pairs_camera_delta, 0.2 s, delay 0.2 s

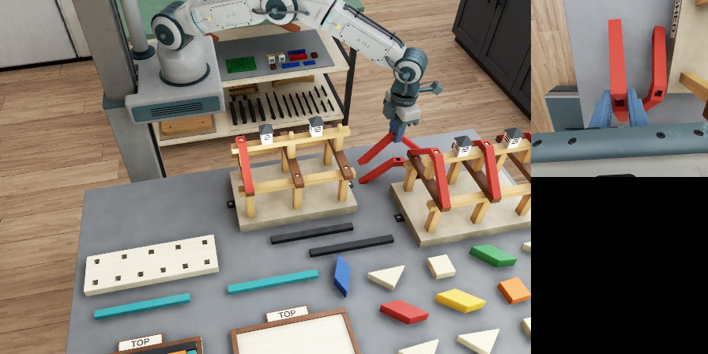R 363 -118 1261, 4 69 73, 26 69 -67, 19. Base. Camera 1816, -4 -69 -73

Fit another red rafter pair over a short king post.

position x=-33 y=-64 z=-87 rotation rx=+0.5 ry=+10.5 rz=+11.7 grip=-19 | base forward=+0 left=+0 turn_left=+0.0
